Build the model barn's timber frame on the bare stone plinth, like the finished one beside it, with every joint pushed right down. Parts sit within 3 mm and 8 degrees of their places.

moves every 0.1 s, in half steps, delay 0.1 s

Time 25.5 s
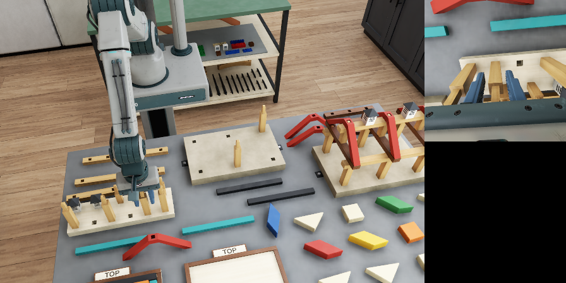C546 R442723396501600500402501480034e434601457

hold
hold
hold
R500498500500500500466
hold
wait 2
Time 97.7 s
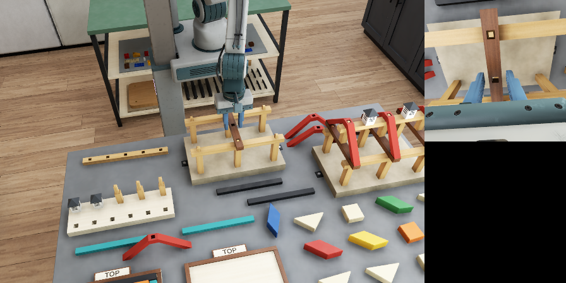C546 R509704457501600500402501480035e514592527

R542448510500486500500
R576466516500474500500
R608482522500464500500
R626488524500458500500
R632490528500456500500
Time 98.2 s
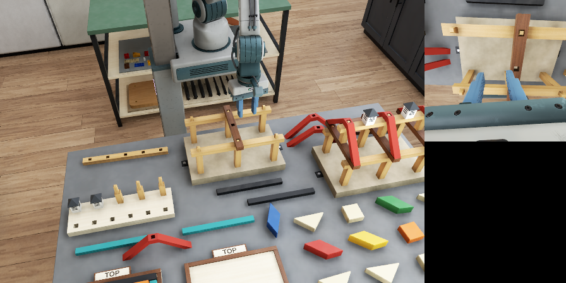C546 R523693460501600500407501465035e517588534

R634492528500456500500
R634492526500456500500
R634492526500456500500
R634490528500454500500
R632490528500454500500
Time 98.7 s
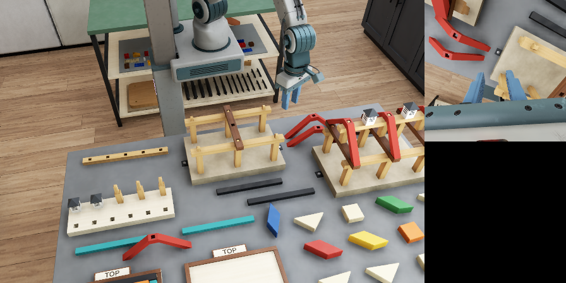C546 R558691467500600500427500431035e528590538

R632492528500456500500
R632496528500456500500
R634498528500456498500
R634500528500456498500
R634500528500456500500
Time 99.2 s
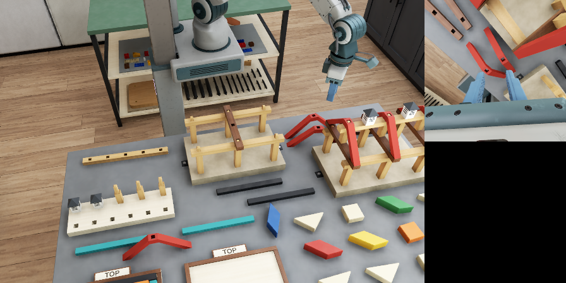C546 R592689475500600500461500408035e541598538

R634502528500456500500
R628502526500456498500
R616504524500460498500
R588506518500470498500
R558512512500482500500
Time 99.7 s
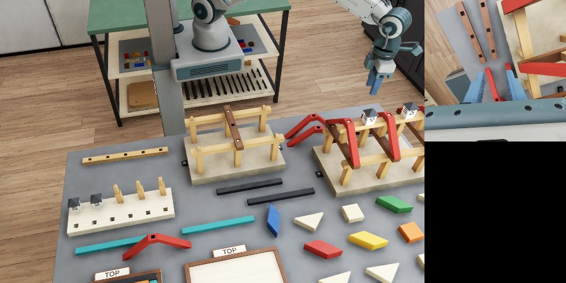C546 R625689482500600501498501400035e557617536

R526508504
R506502500500498498500
R500498500
hold
R500500500
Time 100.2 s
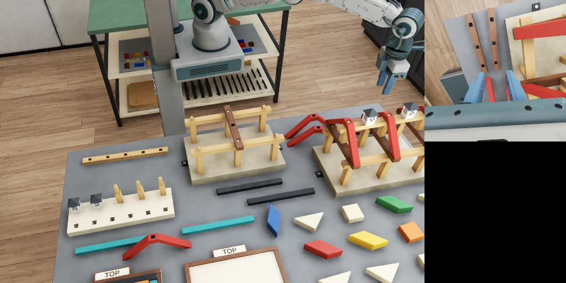C546 R632691484501600501507501400035e561625535

R500496500
R498492502
hold
hold
hold
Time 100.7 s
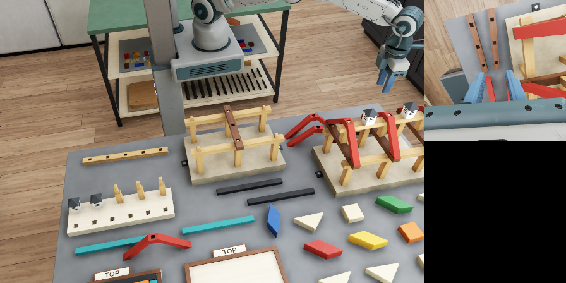C546 R632690484501600501507501400035e561625535

R500518500
R500540500
R500574502
R500596502
R500608502
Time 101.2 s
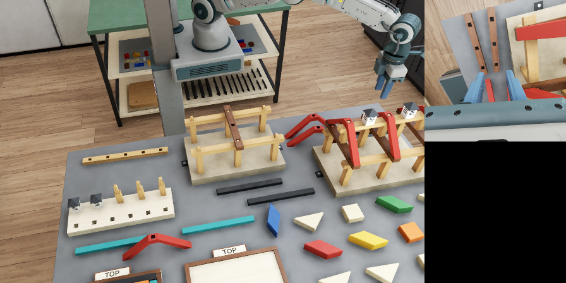C546 R632698484501600501507501400035e562626535

R500608500
R500610500
R500608500
R500602502
R500588500
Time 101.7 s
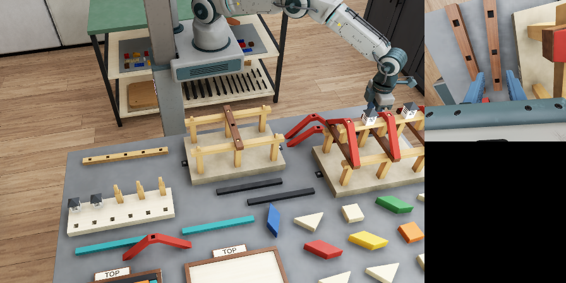C546 R632726484501600501506501400035e565638533

R500564500
R500540500
hold
R500504500
R500500500
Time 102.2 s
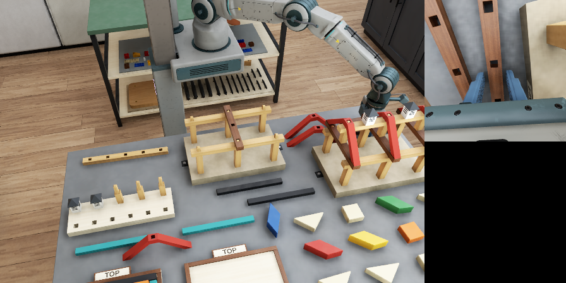C546 R632741484501600501506501400035e567647531

R500500500500500500465
hold
hold
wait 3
R500482500
R500460500
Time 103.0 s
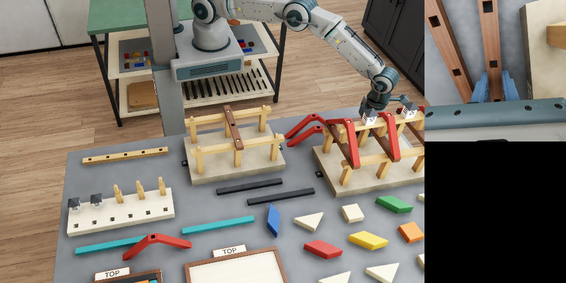C546 R632741484501600501506501400021e567647531

R500424500
R500396500
R500374500
R498368502500500502500
R500364500
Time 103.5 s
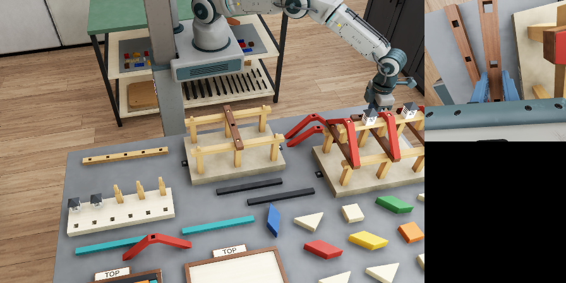C546 R633720484501600501507501400021e564635533

R498368500
R486386498500506500500
R466408496500514500500
R430430490500530500500
R398444486500544500500
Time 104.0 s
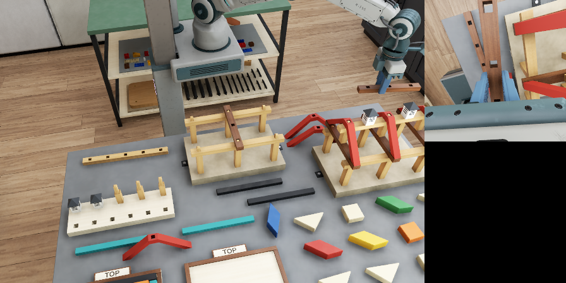C546 R630690484501600500502500400021e559620536

R378454484500554500500
R372462484500556500500
R370470484502556500500
R368474482502558502500
R366480482500558502500
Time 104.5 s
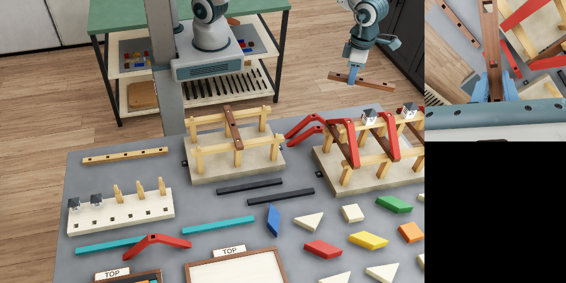C546 R600678480501600500458501409021e542596542

R366488482500558502500
R366498484500558500500
R368508482500556500500
R380532484500552500500
R390556486500548502500
